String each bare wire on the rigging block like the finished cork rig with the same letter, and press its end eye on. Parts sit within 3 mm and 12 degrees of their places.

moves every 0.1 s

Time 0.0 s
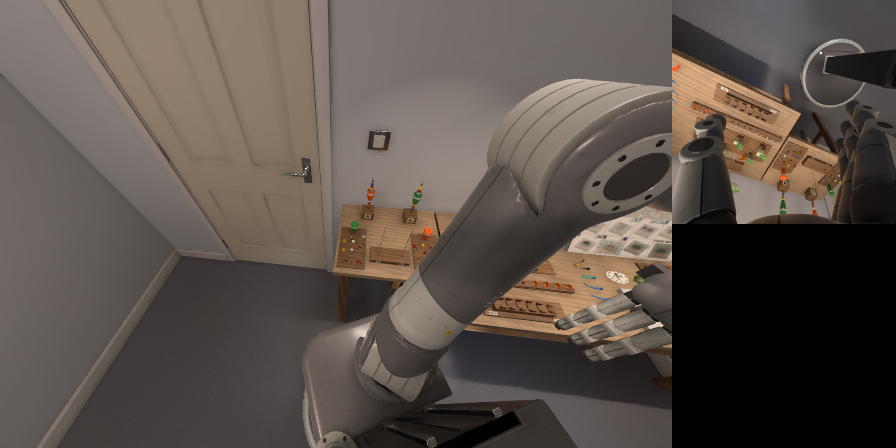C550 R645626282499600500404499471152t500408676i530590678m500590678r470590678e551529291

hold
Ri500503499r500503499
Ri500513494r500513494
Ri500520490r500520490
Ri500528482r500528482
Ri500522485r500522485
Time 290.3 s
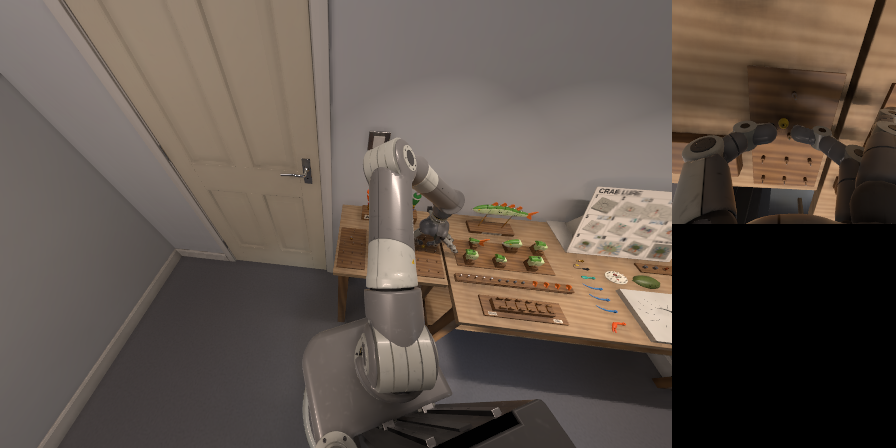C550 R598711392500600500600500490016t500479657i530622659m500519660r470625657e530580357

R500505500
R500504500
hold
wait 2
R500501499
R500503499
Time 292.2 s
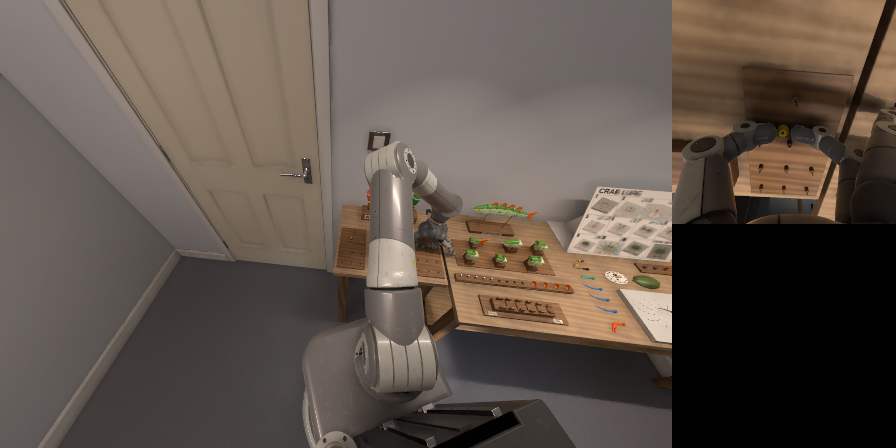C550 R599715392500600500600500490016t500479657i530622659m500519660r470625657e531583358

Rt500505500m500495500
hold
Rt500504500i500503497m500495500
Rt500500499i500502498m500498499r500498502
Ri500499500m500498498r500494505
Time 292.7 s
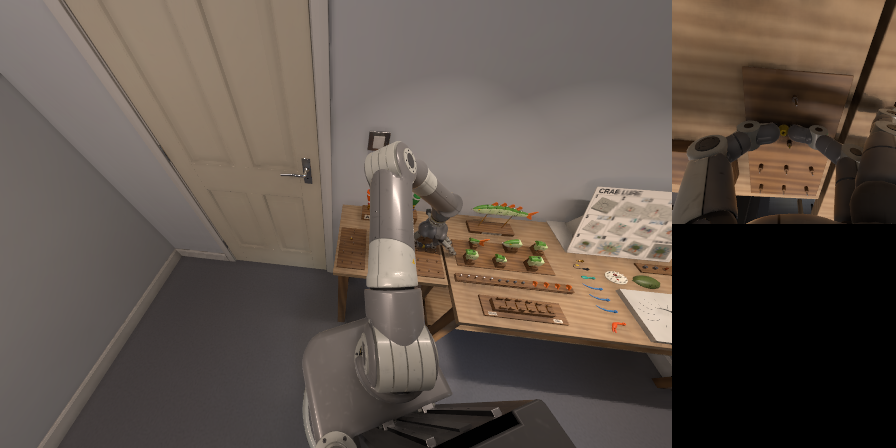C550 R599715392500600500600500490009t500482658i530621661m500515660r470624658e531583358

Ri500498501m500498498r500493506
Rt500502499i500498501m500496498r500494505
Ri500501499m500497499r500494505
Ri500503498
hold
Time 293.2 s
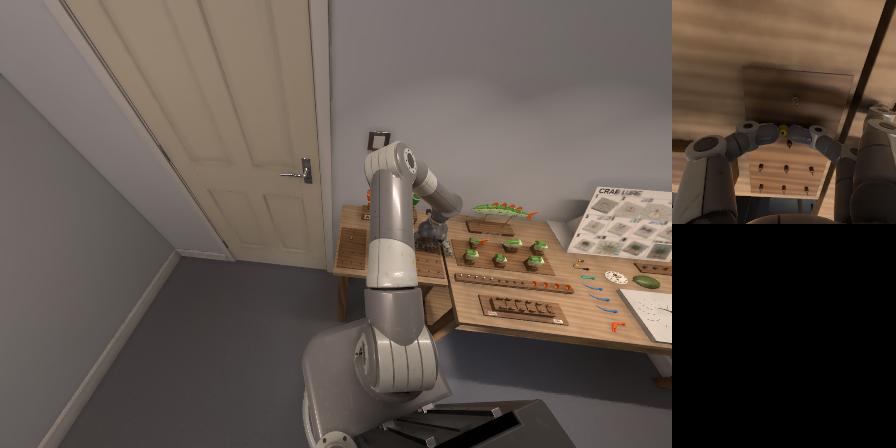C550 R599715392500600500600500490009t500482657i530614666m500514660r470615665e531583358

Ri500503497r500499500
R499498500r500501499
R499495500r500499500
R500492499r500497502
R500489498e495495498
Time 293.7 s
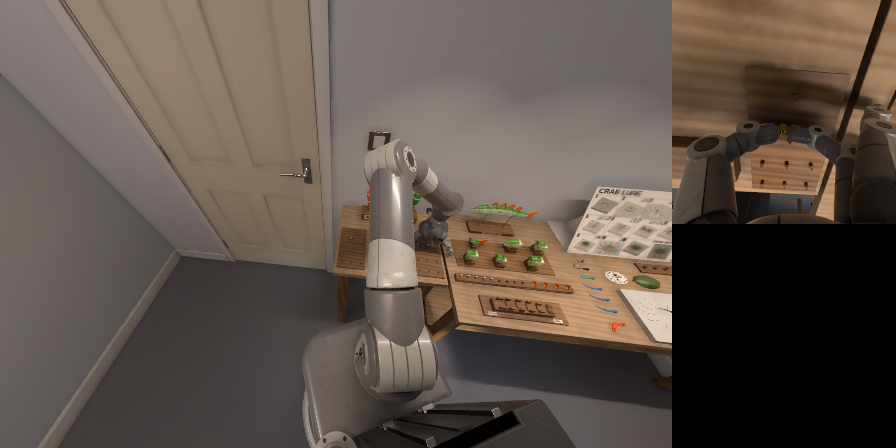C550 R599713392501600500600499490008t500483657i530611668m500514659r470613666e531581357

R500486499r500497502
R500485499
R500491499
hold
hold
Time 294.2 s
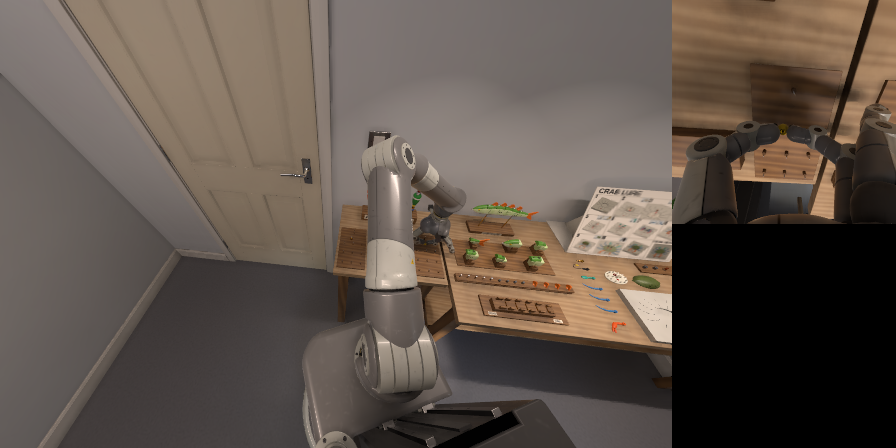C550 R598708391500600500600500490008t500483657i530611668m500513659r470610668e529578356

R500500501
hold
R500496500
R500490500
R499485500
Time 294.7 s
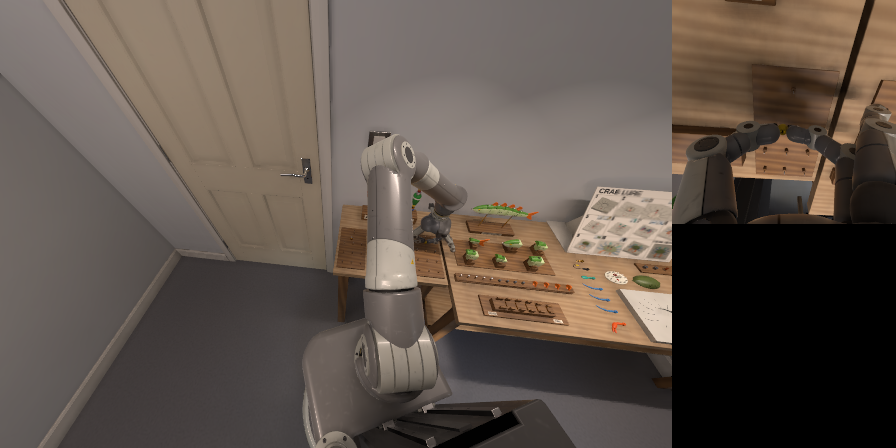C550 R598705391500600500600500490007t500483657i530611668m500513659r470610668e529577356

R499484500500499500500
R499480500500498500500
R499473500500497500500
R498467499500496500500
R495466498499495500500
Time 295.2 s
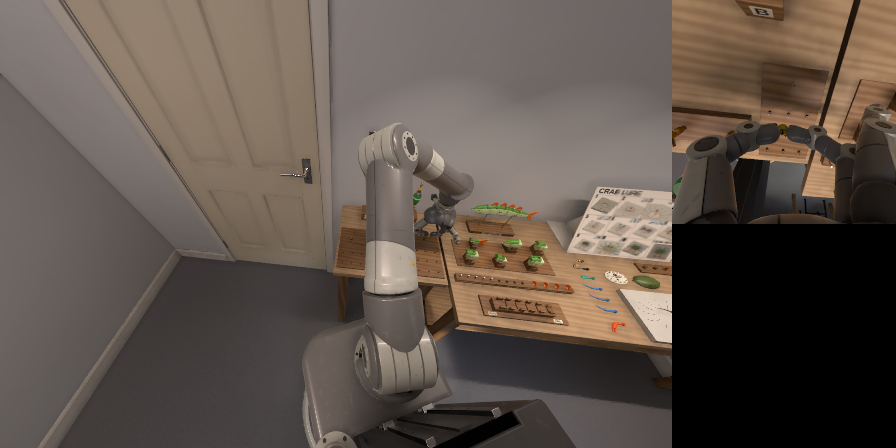C550 R597691391501600501600499496007t500483657i530611668m500513659r470610668e526569351

R492468497499494501500
R492469497499494501500
R491469496499494500500m500499500
R491469495499493500500
R490469495500493501500e491482483
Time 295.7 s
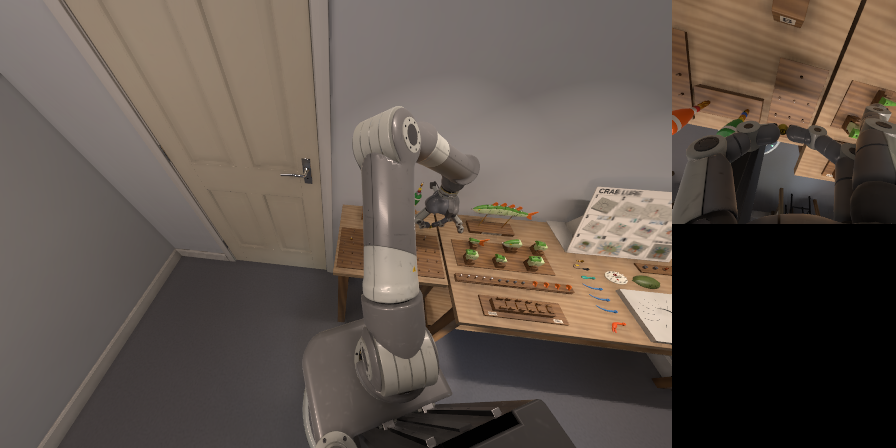C550 R593673389501600500600499508007t500483657i530611668m500513660r470610668e522557342

R490469496500493501500m500498500
R488471494499492500500
R485474491499488500500t500502499
R481479489499487501500
R477487488499488501500m500498499
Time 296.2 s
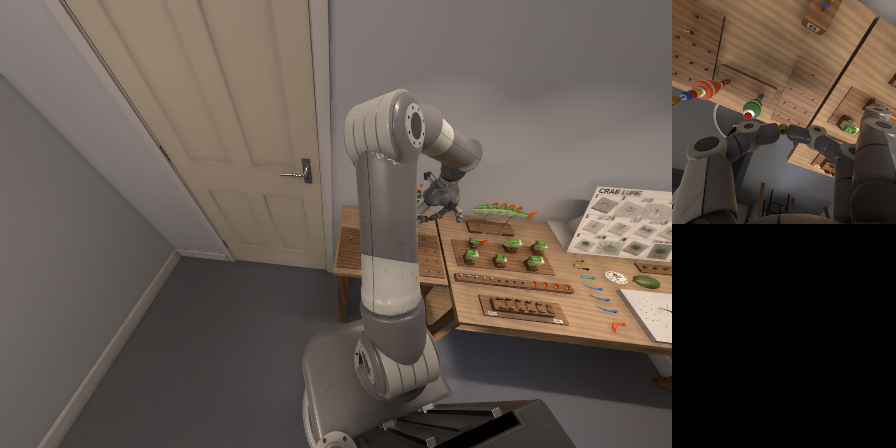C550 R584659384500600500596500527007t500483657i530611668m500513660r470610668e518546330

R473494487499488500500
R471499485499489500500
R474502486499492500500
R481505490499495500500
R488507494499497501500
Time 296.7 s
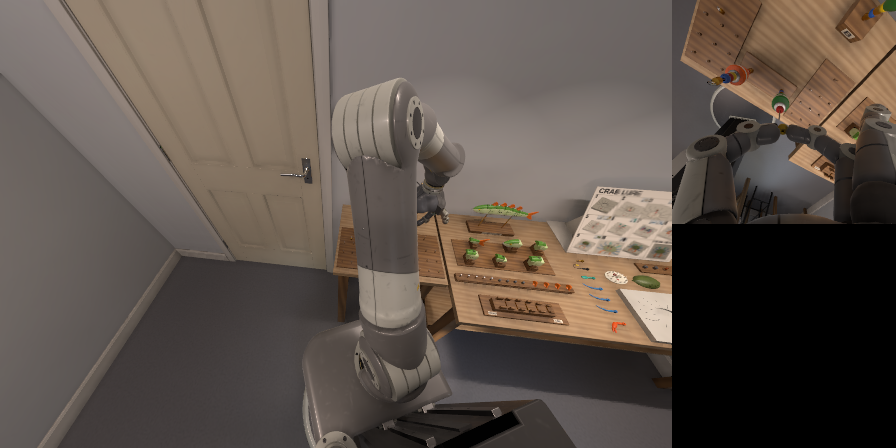C550 R571660377500600500591500542007t500483657i530611668m500513660r470610668e513539319

R495508497
R500506499
R500505500
hold
R500502500
